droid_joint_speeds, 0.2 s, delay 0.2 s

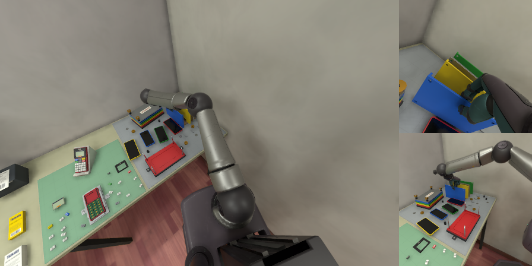R joints -3 70 46 51 90 -87 -69, 728 109 964, 7 -14 -99, 44 -88 16, 0, tips 15 34 124, 23 50 124, 6 49 125, -10 40 58, -21 40 53. Torso joints 721. Base. Camera 15 134 1598, 58 -17 -80, -28 -96 0

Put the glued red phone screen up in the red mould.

[0.01, -0.10, 0.02, -0.03, 0.03, -0.08, -0.09, 1.00, 0.000, 0.000, 0.000, 0.000, 0.000, 0.000, 0.000, 0.000, 0.000, -0.005, 0.004, -0.003, -0.002, 0.005, -0.006, 0.000, 0.000, 0.000, 0.00]
